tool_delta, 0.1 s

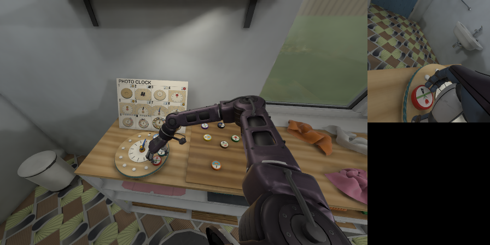R -114 499 311, 0 100 0, -87 0 -49, 51, tips 13 7 104, 20 71 105, 5 71 105, -9 35 51, -18 34 46. Base. Camera 555, 0 67 74, 100 0 0

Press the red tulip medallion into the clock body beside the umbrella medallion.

R497484504500500500499t500500500i500501500m500500500r500498502l501499503
